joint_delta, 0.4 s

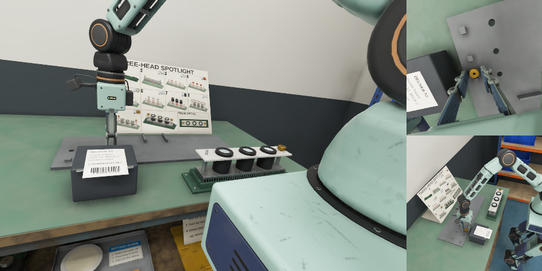R joints -9 49 24 93 -26 43 -45, 510 236 36, 0 0 -100, 100 0 0, 34. Torso joints 362. Base. Camera -36 254 291, 83 -45 -33, -42 -90 15

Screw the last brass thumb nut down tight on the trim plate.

R501498499504499494501478 B500500500
